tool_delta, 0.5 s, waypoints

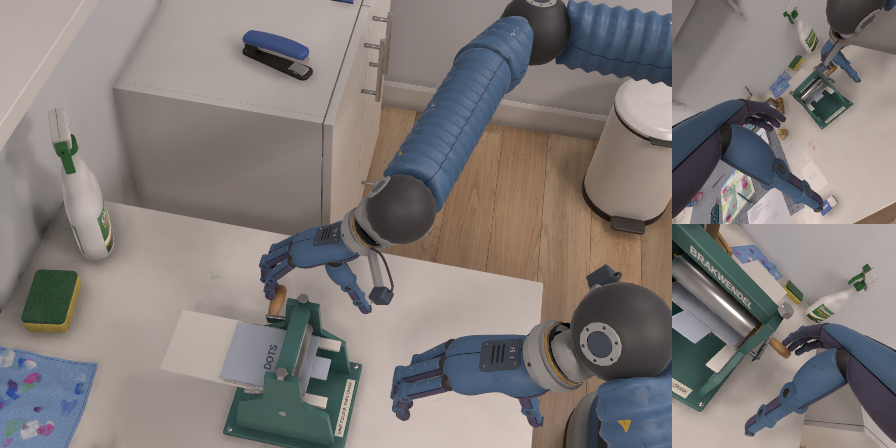R 0 999 663, 0 100 0, -98 0 22, 116, tips 15 -27 139, 23 111 142, 6 111 142, -11 112 137. L 167 815 404, 0 100 0, 98 0 -21, 116, tips 15 27 139, 23 -111 142, 6 -111 142, -10 -112 137. Camera 1849, 2 78 63, 100 -2 0

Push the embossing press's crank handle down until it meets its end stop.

R499481542500500500500i500499500m500500500 L500500500500500500500
